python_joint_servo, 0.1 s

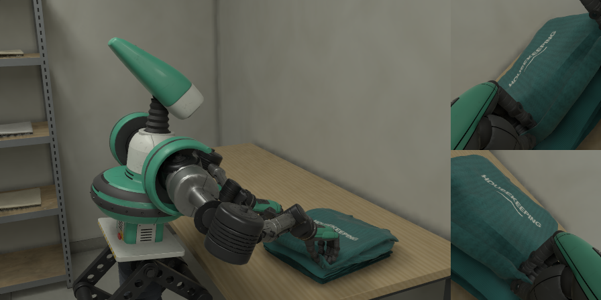R joints 112 97 -127 136 -147 35 -129, 431 -273 70, 22 5 -97, 94 26 23, 1, tips 21 35 124, 21 53 126, 4 48 126, -12 47 122, -27 49 110. L joints 73 16 -95 121 9 -101 88, 403 -75 71, 31 5 -95, -94 17 -29, 2, tips 11 -33 124, 21 -49 125, 2 -51 127, -12 -48 122, -27 -49 110. Torso joints 232. Base. Camera -305 -1240 707, 40 88 -26, 91 -42 -2
right.servo_j([1.946, 1.696, -2.219, 2.380, -2.574, 0.605, -2.257])
right.gripper.move(0.001)
right.move_thumb(0.021, 0.035, 0.124)
right.move_index(0.021, 0.053, 0.126)
right.move_middle(0.004, 0.048, 0.126)
right.move_ring(-0.012, 0.047, 0.122)
right.move_little(-0.027, 0.049, 0.110)
left.servo_j([1.270, 0.275, -1.655, 2.113, 0.157, -1.756, 1.528])
left.gripper.move(0.002)
left.move_thumb(0.011, -0.033, 0.124)
left.move_index(0.021, -0.049, 0.125)
left.move_middle(0.002, -0.051, 0.127)
left.move_ring(-0.012, -0.048, 0.122)
left.move_little(-0.027, -0.049, 0.110)
torso.move(0.232)
base.move(0.000, 0.000, 0.000)

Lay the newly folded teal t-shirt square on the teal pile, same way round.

right.servo_j([1.946, 1.695, -2.219, 2.381, -2.574, 0.608, -2.257])
right.gripper.move(0.000)
right.move_thumb(0.020, 0.068, 0.107)
right.move_index(0.019, 0.029, 0.115)
right.move_middle(0.005, 0.039, 0.120)
right.move_ring(-0.013, 0.049, 0.122)
right.move_little(-0.028, 0.051, 0.110)
left.servo_j([1.270, 0.275, -1.654, 2.113, 0.159, -1.756, 1.528])
left.gripper.move(0.000)
left.move_thumb(0.020, -0.071, 0.106)
left.move_index(0.019, -0.029, 0.115)
left.move_middle(0.005, -0.039, 0.120)
left.move_ring(-0.013, -0.050, 0.122)
left.move_little(-0.028, -0.051, 0.110)
